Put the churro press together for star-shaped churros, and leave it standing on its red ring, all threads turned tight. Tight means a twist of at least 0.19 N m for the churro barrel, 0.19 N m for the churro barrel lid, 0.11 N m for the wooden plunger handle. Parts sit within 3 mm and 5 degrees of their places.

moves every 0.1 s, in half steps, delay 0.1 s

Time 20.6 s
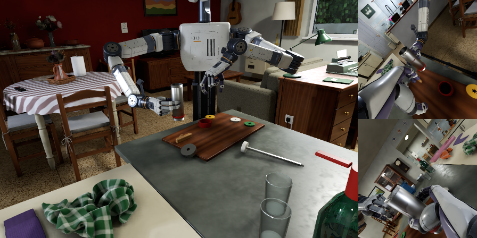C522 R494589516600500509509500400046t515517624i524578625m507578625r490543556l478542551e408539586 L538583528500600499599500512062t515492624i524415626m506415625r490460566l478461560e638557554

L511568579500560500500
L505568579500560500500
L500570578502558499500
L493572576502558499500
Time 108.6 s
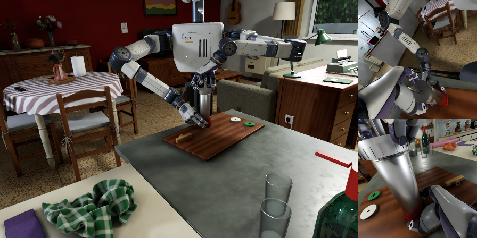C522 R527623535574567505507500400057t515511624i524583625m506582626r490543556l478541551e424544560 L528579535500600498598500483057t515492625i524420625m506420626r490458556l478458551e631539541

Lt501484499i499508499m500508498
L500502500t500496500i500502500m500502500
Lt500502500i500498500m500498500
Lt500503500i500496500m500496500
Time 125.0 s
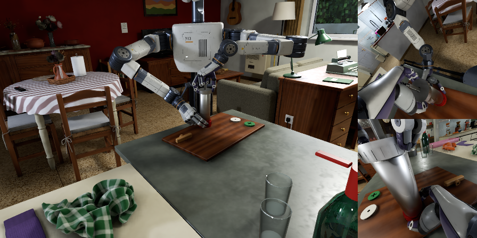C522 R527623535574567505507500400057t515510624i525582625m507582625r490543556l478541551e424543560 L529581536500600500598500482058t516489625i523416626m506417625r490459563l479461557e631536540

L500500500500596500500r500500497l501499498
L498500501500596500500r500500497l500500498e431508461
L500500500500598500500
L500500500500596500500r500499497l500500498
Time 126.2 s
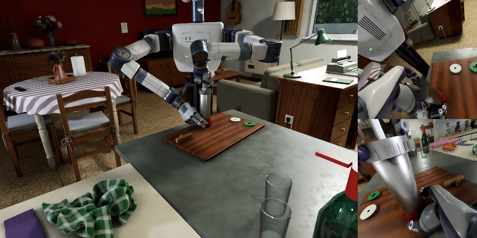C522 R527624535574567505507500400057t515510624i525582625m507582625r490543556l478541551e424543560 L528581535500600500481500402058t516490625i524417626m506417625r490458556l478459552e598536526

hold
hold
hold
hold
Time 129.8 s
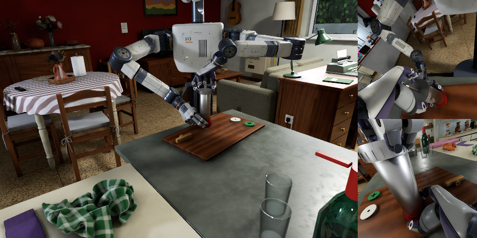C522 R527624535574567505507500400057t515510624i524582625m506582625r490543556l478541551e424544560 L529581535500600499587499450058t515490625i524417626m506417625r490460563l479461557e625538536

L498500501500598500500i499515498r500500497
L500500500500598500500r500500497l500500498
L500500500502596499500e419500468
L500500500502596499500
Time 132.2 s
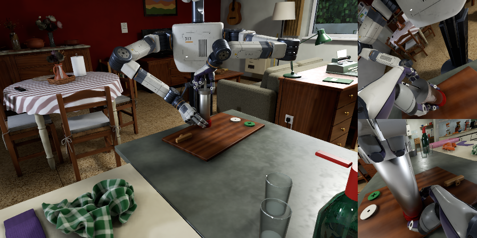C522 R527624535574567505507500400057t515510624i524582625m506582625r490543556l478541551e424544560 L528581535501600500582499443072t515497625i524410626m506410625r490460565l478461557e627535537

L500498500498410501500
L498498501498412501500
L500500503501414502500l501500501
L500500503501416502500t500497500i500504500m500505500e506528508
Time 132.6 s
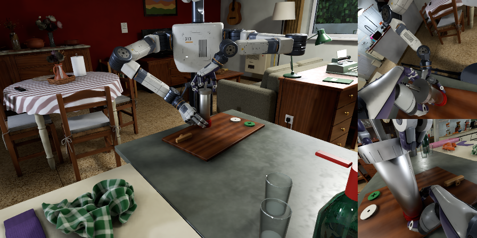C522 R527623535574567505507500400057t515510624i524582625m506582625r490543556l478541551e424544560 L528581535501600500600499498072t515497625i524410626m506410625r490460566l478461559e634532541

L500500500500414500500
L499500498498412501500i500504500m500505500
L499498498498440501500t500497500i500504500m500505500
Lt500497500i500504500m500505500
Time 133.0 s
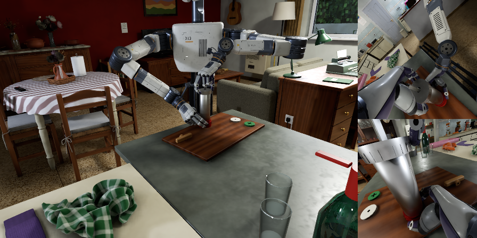C522 R527623535574567505507500400057t515510624i524582625m506582625r490543556l478541551e424543560 L529581535500600500582500557065t515494625i524414626m506415625r490460566l479461560e632536541

L500500500i500504500m500505500
L500500500500504500500t500502500i500504500m500499500
L500502500502534499500t500497500i500501500m500502500
L501502502500568497500t501486499i499505499m500506498r500500498l500500498
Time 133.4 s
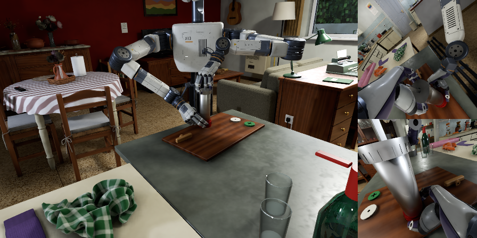C522 R527623535574567505507500400057t515510624i524582625m506582625r490543556l478541551e424544560 L528581535499600500578501562062t515494625i524417626m506417625r490460566l479461560e632537541

L503500500500586500500t501476498i499511499m500512498r500500497
L500500500501590502500t501475497i499514499m500513497l501500497
L499500498501590502500t501474496i499516498m500515497r500500497
L499500498500590500500r500500497l501500498
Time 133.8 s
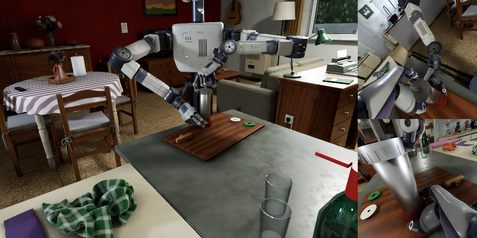C522 R527623535574567505507500400057t515510624i524582625m506582625r490543556l478541551e424544560 L529581536500600501599500514058t516491625i524418625m506419625r490460564l479461558e634535542

L500500500500592500500r500500497l500500498
L500500500501596502500t500474496r500500497l500500498
L500500500501598502500
L499500498500596500500r500499497l500499498
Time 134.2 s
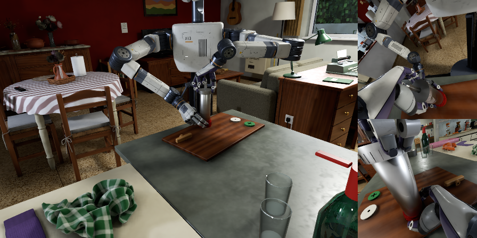C522 R527623535574567505507500400057t515510624i524582625m506582625r490543556l478541551e424543560 L528581535500600501582500442057t516491624i524418625m506419625r490460560l479460555e623539535

L499500498500598500500e421500461
L500500500500598500500
L500500500499596498500r500499498l500499498
L499500498499596498500e416490473
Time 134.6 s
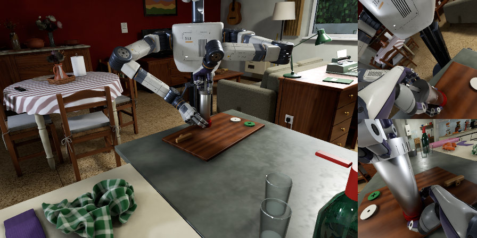C522 R527623535574567505507500400057t515510624i524582625m506582625r490543556l478541551e424543560 L528581536500600501524501403057t515491624i524419625m506419625r490460558l479459553e606540528

L499500498500576500500e438478481
L500498500500538500500r499499499l500499499
hold
hold
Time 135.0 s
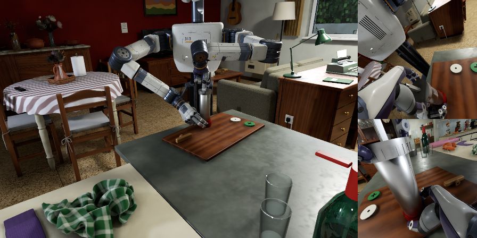C522 R527623535574567505507500400057t515510624i524582625m506582625r490543556l478541551e424543560 L528581535500600500482500402057t515491624i524419625m506419625r490459556l478458551e598537526

Rt501544488 Lr500498500
Lt501486499i499507500m500507499r500499500
L500500500500502500500t501500500i500500501m500501500r500501500
Lt500502500i500498500m500498500r500501500
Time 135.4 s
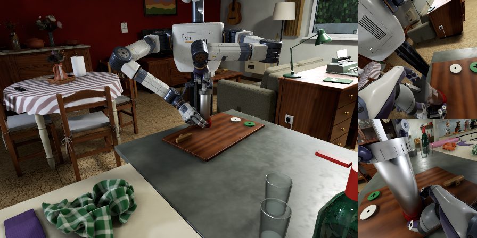C522 R527623535574567505507500400057t515510624i524582625m506582625r490543556l478541551e424543560 L528581535500600500482500402058t515491624i524418625m506419625r490457556l478458551e598537526

Lt500504500i500496500m500496500
L500500500500478500500t500506500i500493499m500492500r500501502l500501502
L500500500500440500500t500504500i499493500m501492500r500501506
L502500499500414500500t500502500i499496500m501495500r500500505l501502505e571502520
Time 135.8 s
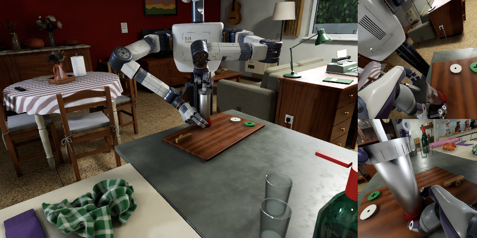C522 R527623535574567505507500400057t514510624i524582625m506582625r490543556l478541551e424544560 L528581536500600500493500400069t515496624i524412625m506412626r490459557l478458552e603538527

L503500500500406500500t500499500m501499500r500500503l500501503
L500500500500404500500i500501500m500501500r500500502l501502505
L500500500500402500500r500500502l500501504e585492537
L500500500500402503500r500500502l501501503
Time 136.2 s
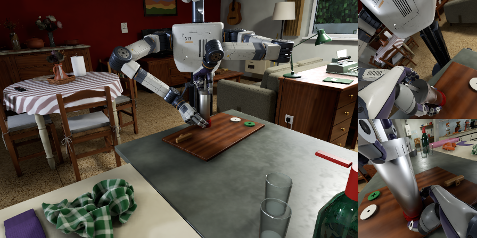C522 R527623535574567505507500400057t514510624i524582625m506582625r490543556l478541551e424543560 L528581535501600500557499418072t515496624i524410626m506410626r490459562l478461557e619537533

L500498500500402503500r500500502l500500502
L500498500498404501500r500500502
L500498500498406501500r500500502
L500500503500410503500
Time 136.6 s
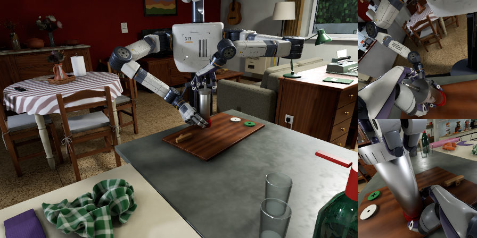C522 R527623535574567505507500400057t514510624i524582625m506582625r490543556l478541551e424543560 L529581535501600500594499466071t515496624i524410626m506410625r490459564l478461559e630535539

L500500503500412503500r500501501
L498500501500414500500t500495500i500504500m500505500e503518503
L500500500500412500500
L499500498500414500500i500504500m500505500
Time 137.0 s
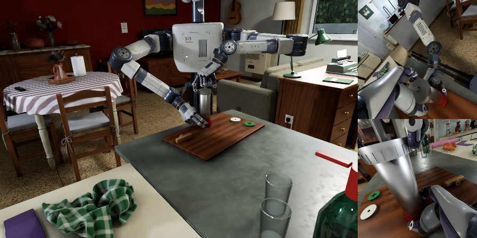C522 R527623535574567505507500400057t514510624i524582625m506582625r490543556l478541551e424543560 L529581536500600501593499537067t515494624i524412626m506412626r490460566l478461560e634536542

L499498498498444501500t500496500i500505500m500505500
Lt500496500m500505500
L500500500t500501500i500505500m500505500
L500500500502506499500t501495500i500502500m500502499
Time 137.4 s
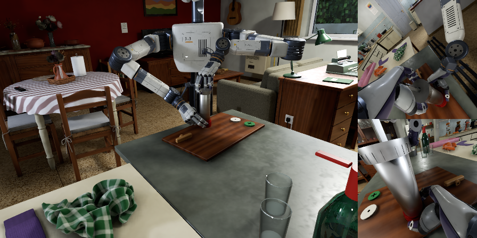C522 R527623535574567505507500400057t514510624i524582625m506582625r490543556l478541551e424543560 L528581535499600500576501565061t515492624i524416626m506417626r490460566l478461560e631537540

L500500500502538499500t501484499i499506500m500506499r500499498l501500498
L500502500500572500500t501473496i499510499m500510497r500500497
L503502500500588500500t501473496i499512499m500512498l501499497
L502500499500588500500t501473495i499515498m500514497r500500497
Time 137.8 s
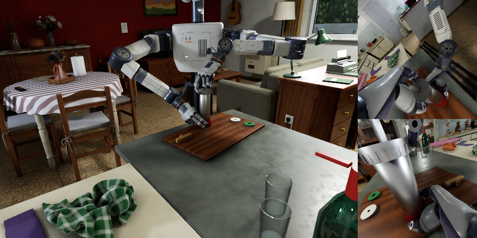C522 R527623535574567505507500400057t514510624i524582625m506582625r490543556l478541551e424544560 L528581536500600500593500536058t515489624i524416626m506417625r490460564l479461558e634536542

L499500498500588500500m500515497r500500497l501500498
L499500498501592502500r500500497l500500498
L500500500501594502500r500500497l500500498
L500500500500594500500
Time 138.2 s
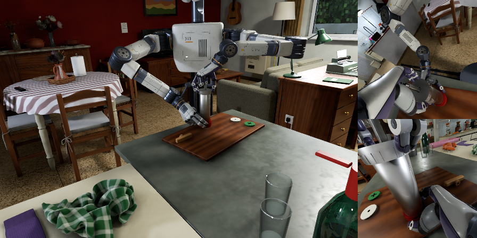C522 R527623535574567505507500400057t514510624i524582625m506582625r490543556l478541551e424543560 L528581535500600500596500472057t516489624i524417625m506418625r490460561l479460555e630537539

L500500500500598500500m500514497r500499497l500499498
L499500498500598500500
L499500498500596500500e420506462
L500500500499596498500r499499498l500499498
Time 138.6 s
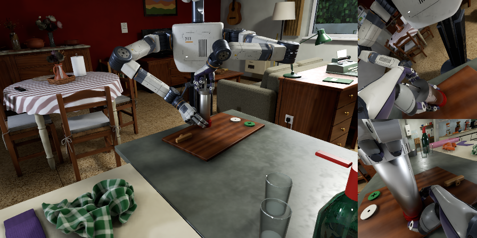C522 R527623535574567505507500400057t514510624i524582625m506582625r490543556l478541551e424543560 L528581535500600500555500416057t515489624i524417625m506418625r490459558l479459553e615540531

L500500500499596498500e415492469
L500500500500596500500e416486473
Rt503544488 L500500500500570500500t501473496r500498499e442482483
L500500500499534498500
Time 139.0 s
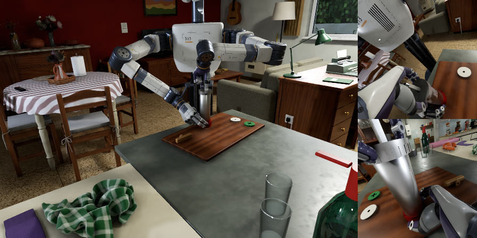C522 R527623535574567505507500400057t514510624i524582625m506582625r490543556l478541551e424543560 L528581536500600500489500401057t515489624i524417625m506418625r490458556l478458551e599538526

hold
hold
hold
hold
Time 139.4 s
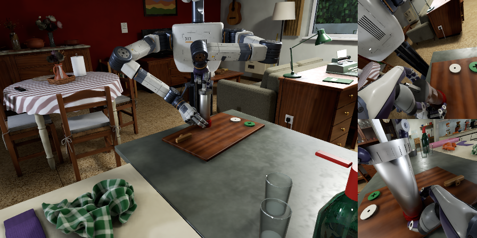C522 R527623535574567505507500400057t514510624i524582625m506582625r490543556l478541551e424543560 L528581536500600500481500402057t514490624i524417625m506418625r490457556l478458551e598537526

Lt501480498i499510500m500510499
L502500499501498502500t500494500i500503500m500503500
Lt500501500i500499500m500499500
L502500499500494500500t500503500i500497500m500497500
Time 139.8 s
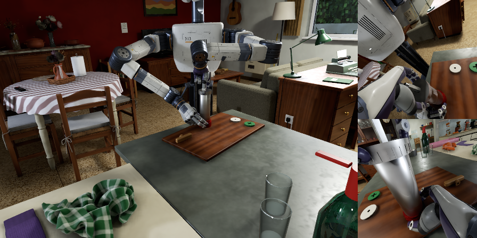C522 R527623535574567505507500400057t514510624i524582625m506582625r490543556l478541551e424543560 L528581535500600500482500402059t514491624i524417626m506417626r490457556l478458551e599538526

L500502500500462500500t501506500i500495500m500495500
L500502500500426500500t501508500i500492500m500492500r500501502l500501501e560502516
L502500499500406500500t501505500i500496500m500495500r500502506l501502505
L503498500501402502500t501501500m500498500r500502505l500502504
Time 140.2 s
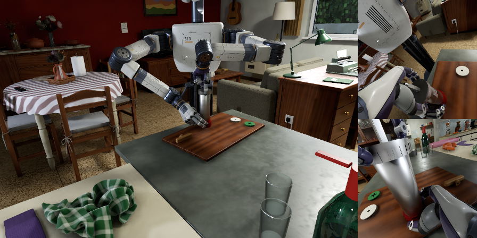C522 R527623535574567505507500400057t514510624i524582625m506582625r490543556l478541551e424544560 L528582535500600500508500400069t514496624i524411626m506412626r490457556l478459551e605538527

L501500502501402502500r500501507l501502504e583496535
L500500500501404502500r500501505l501501503
L500500500500404500500t500499500i500501500
L498500501498404501500r500500502e569482539
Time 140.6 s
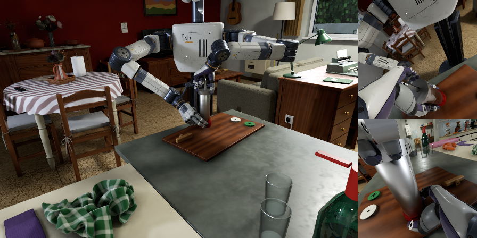C522 R527623535574567505507500400057t514510624i524582625m506582625r490543556l478541551e424543560 L528581535500600500571500430073t515497624i524409625m506409626r490459564l479461556e622537534

L498500501500406503500l500500502
L498498501500410503500r500500501
L500500503500414500500
L500500503500414500500t500499500i500501500m500501500e512524511
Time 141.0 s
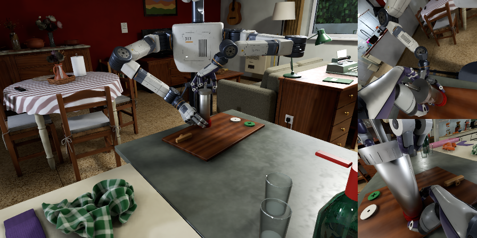C522 R527623535574567505507500400057t514510624i524582625m506582625r490543556l478541551e424544560 L528582535500600500600500491072t515497624i524410625m506410626r490460566l479462559e633534541

L500498500498410501500t500495500i500505500m500505500e493548501
L500500500498406501500
L499498498500428503500t500495500i500505500m500505500
L499500498498464501500t500496500i499500500m500505500
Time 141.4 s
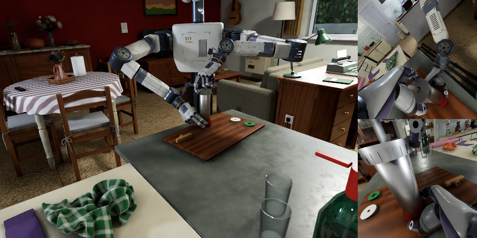C522 R527623535574567505507500400057t514510624i524582625m506582625r490543556l478541551e424544560 L529581536500600500585500553065t515493624i524414625m506413626r490460566l479461559e632540541

L500500500t499500500i500499500m500505500
Lt500501500m500505500
Lt501494500i500504500m500503499
Lt501482499i499509500m500506499r500500497l500499498
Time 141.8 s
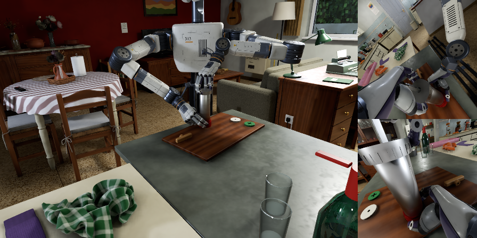C522 R527623535574567505507500400057t514510624i524582625m506582625r490543556l478541551e424544560 L528581535499600499575501566062t515493624i524414625m506417626r490460566l479461559e630541540

L500502500t502472496i499513499m500511497l501500497
Lt502473496i499512499m500512497r500500497l501499497
L500502500t502472496i499514499m500515497r500500497l501499497
Lr500500497
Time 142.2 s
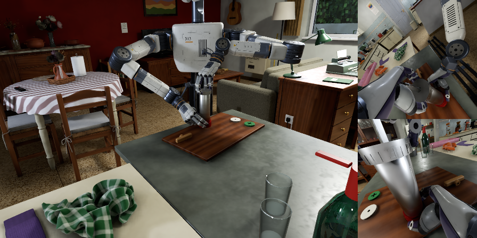C522 R527623535574567505507500400057t514510624i524582625m506582625r490543556l478541551e424544560 L528581535500600499575501566057t515489624i524417626m506417625r490460563l479461556e630541540

Lr500500497l500500498
Lr500500497l500500498
L500502500502508499500
L500504500502538499500t503472495r500499497l500499498
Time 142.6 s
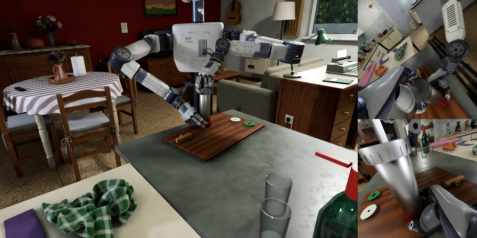C522 R527623535574567505507500400057t514510624i524582625m506582625r490543556l478541551e424544560 L528581535500600499575501566057t514490624i524417626m506418625r490460560l479460554e630541540

L500504500502566499500
L501504502502580499500
L500504500502584499500
L500504500503584500500i499514498m500514497r499499499l500499499
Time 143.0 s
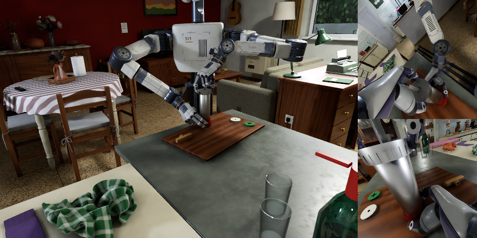C522 R527623535574567505507500400057t514510624i524582625m506582625r490543556l478541551e424544560 L528581536501600500597499524057t516489624i524417626m506418625r490459557l479459552e634539542

Rt504544488 L500504500503584500500
L501504502500584500500
L501504502500584500500t501473495r500499499
L500504500502584499500
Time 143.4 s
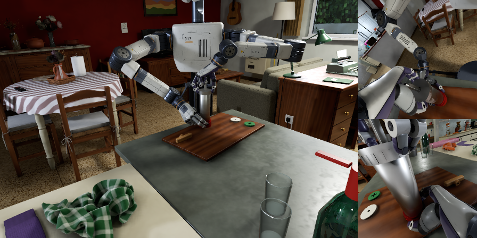C522 R527623535574567505507500400057t514510624i524582625m506582625r490543556l478541551e424544560 L528581535500600499594500465057t516489624i524417625m506418625r490458556l478458551e628540539

L500502500502580499500e441504466
L500502500500566500500
L501502502500548500500
L503502500500540497500
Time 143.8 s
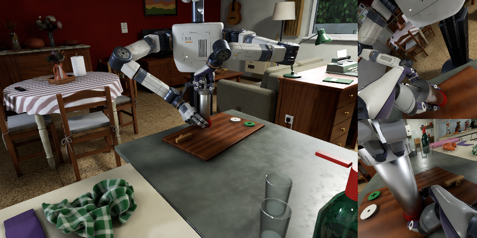C522 R527623535574567505507500400057t515510624i524582625m506582625r490543556l478541551e424544560 L528582535500600500564500423057t516490624i524417625m506418625r490458556l478458551e619542533

L503502500500538497500
L500502500499538498500
L500502500500538500500
L500502500500538500500
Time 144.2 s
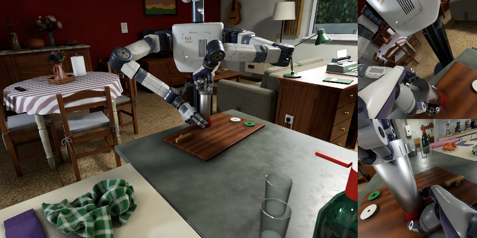C522 R527623535574567505507500400057t515510624i524582625m506582625r490543556l478541551e424544560 L528582536500600500544500410057t516490624i524417625m506418625r490458556l478458551e613542531

L502502499499536498500e466492487
L502502499499536498500t500473496r500499500
L502502499500538500500
L502502499500538500500
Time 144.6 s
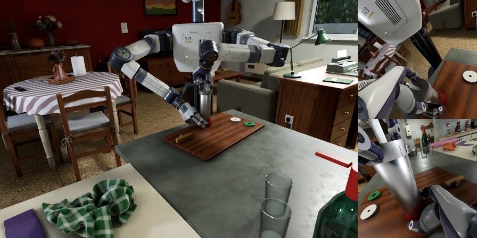C522 R527623535574567505507500400057t515510624i524582625m506582625r490543556l478541551e424544560 L528582536500600500515500401057t515490624i524417625m506418625r490457556l478458551e605542528

L500502500499538498500
L500502500499536498500e470492491
L500502500499532498500e475482492
L500502497500522500500
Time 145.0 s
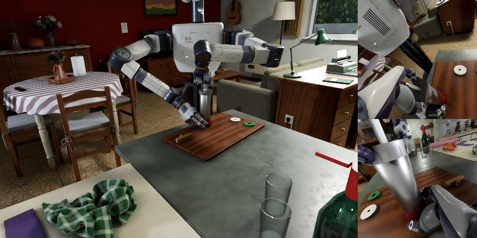C522 R527623535574567505507500400057t515510624i524582625m506582625r490543556l478541551e424544560 L528582536500600500488500401057t515490624i524417625m506418625r490457556l478458551e599540526

hold
hold
L500502500i499513499m500512498
Lt500487499i500506500m500506499e502490499
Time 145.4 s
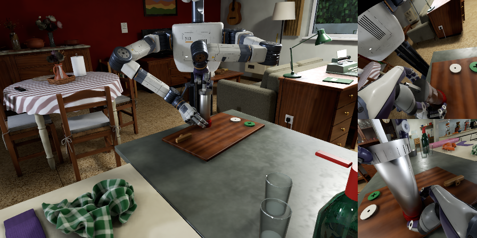C522 R527623535574567505507500400057t516510625i524582625m506582625r490543556l478541551e424544560 L528582536500600500481500402057t515490624i524417625m506418625r490457556l478458551e598539526

Lt500501500i500499500m500499500
Lt500502500i500498500m500498500
Lt500504500i500496500m500496500e503494500
Lt500507500i500493500m500493500r500502502l500501502
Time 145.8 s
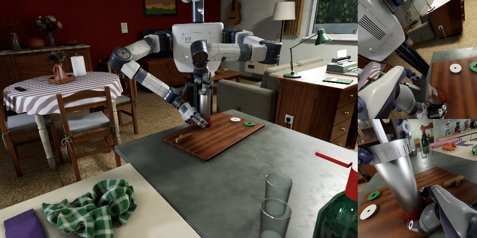C522 R527624535574567505507500400057t515510624i524582625m506582625r490543556l478541551e424544560 L528582536500600500481500402062t515492624i524415625m506416625r490457556l478458551e598538526

Lt500506500m501492500r500502504l500501503
Lt500503500i500497500m500496500r500502507l501503504
Lt500499500l501501505
Li500501500m500501500l500500503
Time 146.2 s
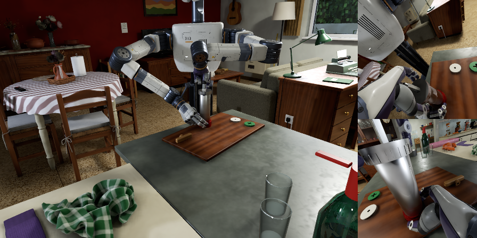C522 R527624535574567505507500400057t515510624i524582625m506582625r490543556l478541551e424544560 L528582536500600500481500402074t515498624i524409625m506409625r490459561l479461555e598537526

Lr500500502l500500503e502486499
L500500500500478500500r500500502
L500500500500442500500r500500502l501501502
Rt502544487 L502500499500420500500
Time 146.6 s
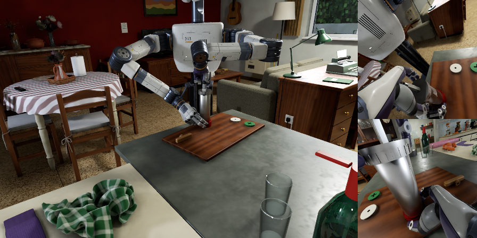C522 R527624535574567505507500400057t515510624i524582625m506582625r490543556l478541551e424544560 L528582536500600500487500401072t515497624i524410625m506410625r490459564l478461558e600536526

L503500500500414500500t500499500i500502500m500501500l500500501
L501500502500414500500t500495500i500506500m500505500
L500498500498412501500
L499498498500434503500t500495500i500506500m500505500r500501501
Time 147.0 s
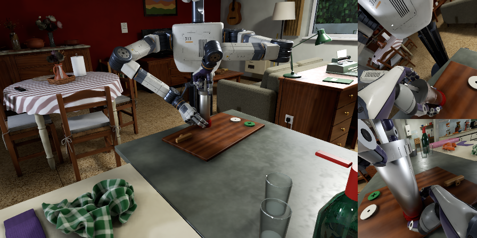C522 R527623535574567505507500400057t515510624i524582625m506582625r490543556l478541551e424544560 L528582536501600500553499415066t515494624i524414625m506412625r490459565l478461559e618537532

L500500500501468502500t500496500i500506500m500505500
Lt500496500i500501500m500505500
Lt500495500i499502500m500502500
Lt501485499i499507500m500506499r500500497l501500498
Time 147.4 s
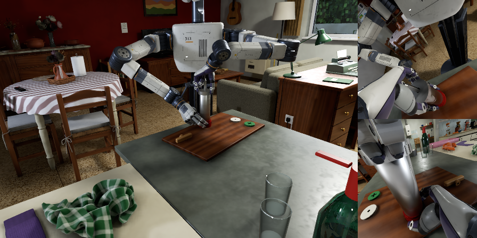C522 R527623535574567505507500400057t514510624i524582625m506582625r490543556l478541551e424544560 L528582536501600500570499429060t515491624i524416625m506416625r490460566l478461559e621538534

L500500500498514501500t501475497i499512499m500511498
L499500498500536503500t501474496i499514499m500512497r500500497l501499497e477500488
L499500498500550503500t500473495i499516498m500514497r500500497
L500500500500552500500r500500497l501500498
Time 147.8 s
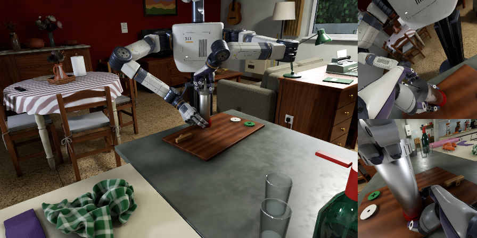C522 R527623535574567505507500400057t515510624i524582625m506582625r490543556l478541551e424544560 L528582535499600500558500418057t518489624i524417625m506417625r490460563l479460557e617538532

L500498500500544500500r500500497l500500498
L500498500500532500500t496474495r500500497l500500498
L500500500500522500500
L500500500502520499500t494473495r500499497l500499498
